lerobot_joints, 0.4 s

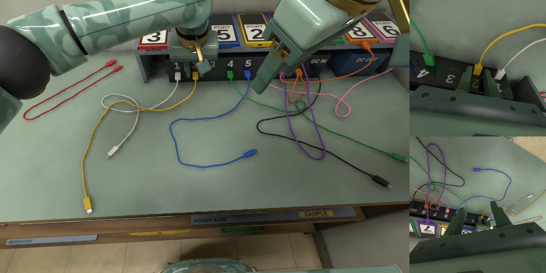R joints 131 43 -86 127 139 -104 84, 423 -120 1032, 22 15 -96, -56 83 0, 55. L joints 101 6 -87 70 102 -102 96, 639 3 870, 29 0 -96, -1 100 0, 26. Torso joints 203. Base. Head -3 57. Camera 198 -4 1221, 54 -3 -84, -5 -100 0
{"right_j1.pos": 130.9, "right_j2.pos": 43.2, "right_j3.pos": -85.9, "right_j4.pos": 127.2, "right_j5.pos": 139.0, "right_j6.pos": -103.9, "right_j7.pos": 84.2, "right_grip.pos": 50, "left_j1.pos": 101.4, "left_j2.pos": 6.2, "left_j3.pos": -86.5, "left_j4.pos": 69.6, "left_j5.pos": 102.5, "left_j6.pos": -101.7, "left_j7.pos": 95.6, "left_grip.pos": 23, "t1.pos": 203.0, "forward.pos": 0.0, "left.pos": 0.0, "turn_left.pos": 0.0, "pan.pos": -2.8, "tilt.pos": 57.3}

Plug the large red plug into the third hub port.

{"right_j1.pos": 130.9, "right_j2.pos": 43.2, "right_j3.pos": -85.9, "right_j4.pos": 127.3, "right_j5.pos": 139.0, "right_j6.pos": -103.9, "right_j7.pos": 84.2, "right_grip.pos": 50, "left_j1.pos": 105.3, "left_j2.pos": 6.3, "left_j3.pos": -86.1, "left_j4.pos": 72.8, "left_j5.pos": 108.0, "left_j6.pos": -106.0, "left_j7.pos": 100.1, "left_grip.pos": 23, "t1.pos": 203.1, "forward.pos": 0.0, "left.pos": 0.0, "turn_left.pos": 0.0, "pan.pos": -2.7, "tilt.pos": 57.2}
